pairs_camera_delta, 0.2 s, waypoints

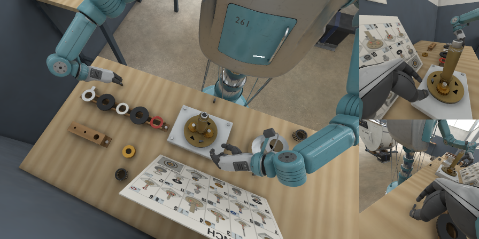R -286 -179 804, 14 0 99, 96 23 -13, 15, tips 15 25 125, 15 68 125, 6 43 74. L 135 102 625, -21 -25 95, 91 -40 9, 14, tips 15 -26 124, 15 -67 126, 7 -44 74. Base. Camera 725, -4 -36 -93

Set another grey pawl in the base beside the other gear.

R: position x=-1 y=+1 z=+5 rotation rx=+0.3 ry=-0.4 rz=-0.2 grip=-1 thumb thumb_x=+0 thumb_y=+0 thumb_z=+0 index index_x=+0 index_y=+0 index_z=+0 middle middle_x=+0 middle_y=+0 middle_z=+0 | L: position x=+12 y=+3 z=-2 rotation rx=+4.9 ry=-4.0 rz=-4.7 grip=+1 thumb thumb_x=+0 thumb_y=+0 thumb_z=+0 index index_x=+0 index_y=+0 index_z=+0 middle middle_x=+0 middle_y=+0 middle_z=+0 | base forward=+0 left=+0 turn_left=+0.0
